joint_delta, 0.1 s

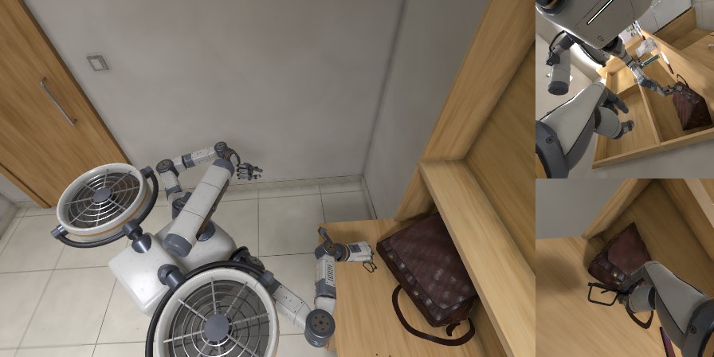R joints 37 91 -47 127 -154 72 -101, 432 -412 114, 22 -30 -93, 82 -45 35, 0, tips 16 41 123, 23 50 125, 6 49 124, -10 42 58, -22 41 52. L joints 67 74 -63 109 -5 63 13, 387 96 289, 52 -85 -4, 84 52 -12, 7, tips 15 -31 124, 15 -61 125, 6 -44 74, -10 -40 66, -22 -39 60. Torso joints 480. Camera -115 -557 1226, 41 49 -77, 69 -72 -9

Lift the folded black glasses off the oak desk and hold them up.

R493569491543510373474500t500507498i499496499m500497499r500501498l500500500 L481483486492531495540499t500500500i500499500m500500499r500500499l500500499
